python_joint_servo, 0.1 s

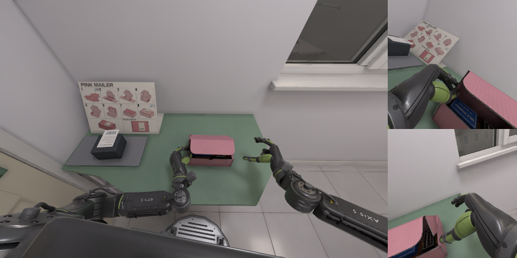R joints 22 71 -62 135 -25 -49 148, 430 -190 935, 52 64 -56, 84 -51 19, 88, tips 15 -5 124, 24 99 125, 6 99 125, -10 40 65, -21 39 59. L joints 17 29 -77 117 -59 -92 156, 418 84 887, 87 -36 -33, -45 -86 -23, 3, tips 19 -36 125, 26 -57 127, 6 -50 124, -10 -43 57, -22 -42 52. Torso joints 438. Base. Head 9 49. Camera 98 10 1404, 65 10 -75, 15 -99 0
right.servo_j([0.392, 1.239, -1.084, 2.349, -0.434, -0.855, 2.577])
right.gripper.move(0.088)
right.move_thumb(0.015, -0.005, 0.124)
right.move_index(0.024, 0.099, 0.125)
right.move_middle(0.006, 0.099, 0.125)
right.move_ring(-0.010, 0.040, 0.065)
right.move_little(-0.021, 0.039, 0.059)
left.servo_j([0.300, 0.507, -1.336, 2.037, -1.037, -1.598, 2.714])
left.gripper.move(0.003)
left.move_thumb(0.019, -0.036, 0.125)
left.move_index(0.026, -0.057, 0.127)
left.move_middle(0.006, -0.050, 0.124)
left.move_ring(-0.010, -0.043, 0.057)
left.move_little(-0.022, -0.042, 0.052)
torso.move(0.438)
base.move(0.000, 0.000, 0.000)
head.move(0.149, 0.849)

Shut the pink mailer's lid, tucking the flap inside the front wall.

right.servo_j([0.600, 1.303, -1.100, 2.356, -0.016, -0.769, 2.275])
right.move_thumb(0.016, -0.005, 0.125)
right.move_middle(0.006, 0.098, 0.125)
right.move_ring(-0.010, 0.040, 0.066)
right.move_little(-0.021, 0.039, 0.060)
left.servo_j([0.302, 0.510, -1.337, 2.036, -1.031, -1.592, 2.711])
left.gripper.move(0.000)
left.move_thumb(0.017, -0.046, 0.122)
left.move_index(0.023, -0.048, 0.124)
left.move_middle(0.006, -0.051, 0.125)
head.move(0.147, 0.849)
